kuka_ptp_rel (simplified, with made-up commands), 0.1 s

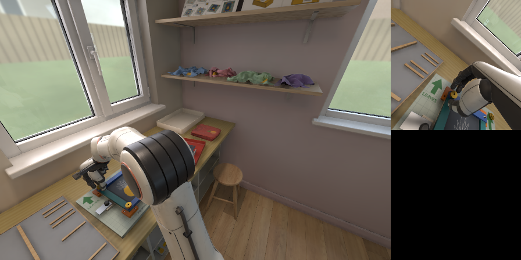R joints -3 16 102 13 33 -41, 694 95 863, 0 0 -100, 94 34 0, 31, tips 21 40 177, 34 93 178, 9 93 178, -14 57 89, -31 56 83. Torso joints 359. Base. Camera 8 95 1452, 64 -59 -49, -68 -73 0

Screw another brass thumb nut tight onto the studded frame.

PTP_REL {A1 0.03, A2 0.07, A3 -0.30, A4 -0.02, A5 0.40, A6 -0.38}
GRIP(31.2)
SET_ring({ring_x 0.0, ring_y -0.1, ring_z 1.1})
SET_little({little_x 0.4, little_y -0.1, little_z 1.0})
